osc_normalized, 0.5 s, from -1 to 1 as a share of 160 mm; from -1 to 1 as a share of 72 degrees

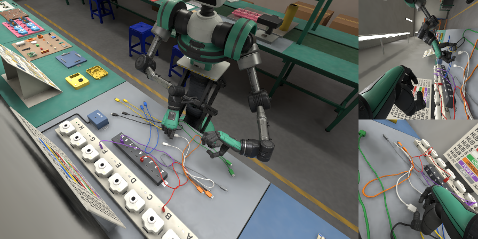R 460 120 16, -1 0 -100, 93 36 -1, 13, tips 17 27 106, 17 67 108, 6 43 74, -10 40 66, -22 39 60. L 543 320 165, 65 -55 -52, 28 82 -50, 11, tips 18 -28 106, 17 -65 108, 6 -43 74, -10 -40 66, -22 -39 59. Base. Camera 962 447 796, -58 -34 -74, -56 82 6

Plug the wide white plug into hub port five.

[0.001, -0.003, -0.121, -0.004, -0.001, -0.003, 0.72, 0.000, 0.000, 0.000, 0.000, 0.000, 0.000, 0.000, 0.000, 0.000, 0.000, 0.000, 0.000, 0.000, 0.000, 0.000, 0.000, 0.000, 0.000, 0.000, 0.000, 0.000, 0.78, 0.000, 0.000, 0.000, 0.000, 0.000, 0.000, 0.000, 0.000, 0.000, 0.000, 0.000, 0.000, 0.000, 0.000, 0.000, 0.000, 0.000, 0.000]
